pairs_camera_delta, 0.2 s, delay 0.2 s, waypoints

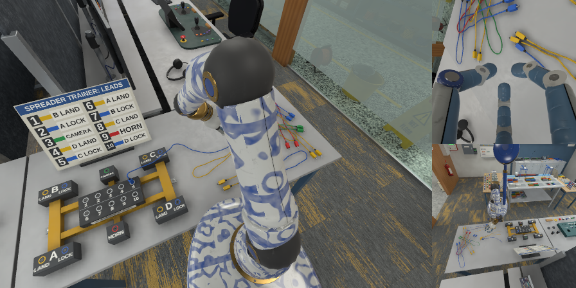R 46 -84 781, 53 14 84, -66 69 30, 23, tips 0 -19 147, 17 10 146, -17 10 146. Base. Camera 1584, 0 -58 -81

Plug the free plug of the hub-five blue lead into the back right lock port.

position x=+14 y=-15 z=-3 rotation rx=+0.5 ry=+3.2 rz=-4.1 grip=+1 thumb thumb_x=+0 thumb_y=+0 thumb_z=+0 middle middle_x=+0 middle_y=+0 middle_z=+0
